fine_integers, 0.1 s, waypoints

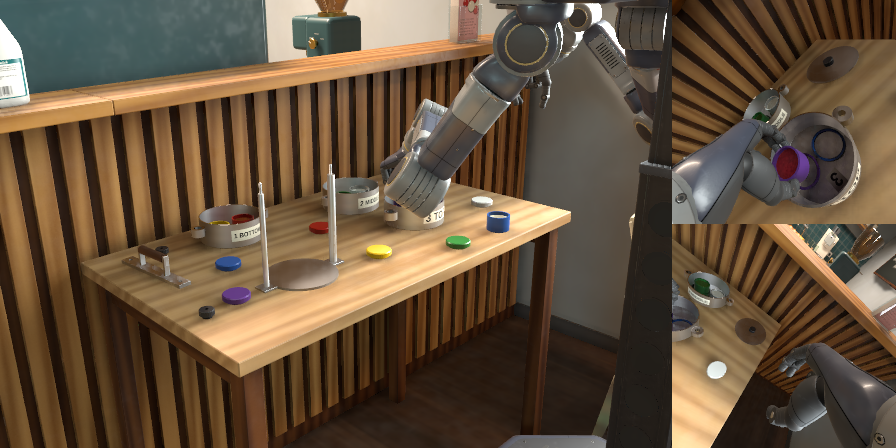R 401 -319 255, 0 0 -100, 100 0 0, 53, tips 15 13 124, 24 81 125, 6 81 125, -10 40 66, -22 39 59. L 500 32 68, 0 0 -100, -98 20 0, 45, tips 14 -17 124, 23 -78 125, 6 -78 125, -10 -43 56, -22 -42 51. Base. Camera -556 1218 579, 69 -63 -34, -68 -73 -2
40076,-31935,25531,-22188,-22211,38,5307,1538,1273,12436,2395,8076,12547,611,8083,12529,-990,3997,6619,-2173,3912,5932,50001,3225,6764,-19876,24293,-21,4540,1446,-1716,12406,2327,-7756,12541,563,-7757,12499,-986,-4305,5601,-2197,-4218,5076,0,0,0

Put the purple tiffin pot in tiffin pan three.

40099,-31864,25538,-22199,-22189,73,5275,1534,1290,12434,2393,8092,12548,604,8044,12526,-992,4004,6628,-2156,3908,5936,50001,3225,3964,-19865,24287,-38,3117,1493,-3418,12107,2255,-6851,12397,641,-6887,12303,-1008,-4246,5586,-2133,-4136,5141,14,31,1
